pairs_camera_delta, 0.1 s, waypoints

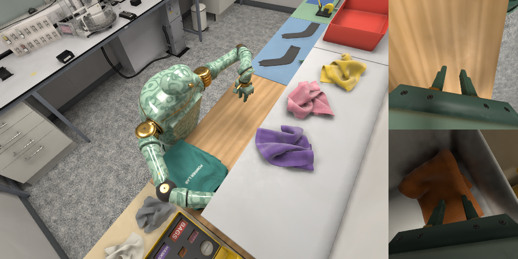R 235 442 891, 32 74 59, -81 54 -24, 40. L 301 -194 1184, 13 54 83, -54 -66 52, 32. Base. Camera 1054, -12 -55 -82

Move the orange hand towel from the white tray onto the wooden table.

R: position x=-1 y=+4 z=+8 rotation rx=+2.3 ry=-1.4 rz=+0.6 | L: position x=+0 y=+0 z=+0 rotation rx=+0.1 ry=+0.2 rz=+0.5 | base forward=-1 left=+1 turn_left=+0.0
